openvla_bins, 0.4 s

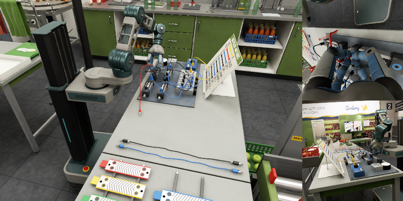R 21 -209 1403, -13 99 2, 83 10 54, 11, tips 0 -19 156, 11 0 153, 0 11 153, -18 0 156. Base. Camera 1584, -1 -81 -59

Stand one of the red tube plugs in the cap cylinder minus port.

128 130 130 128 128 128 0 128 128 128 129 128 128 128 129 128 127 128 129 128 128 128
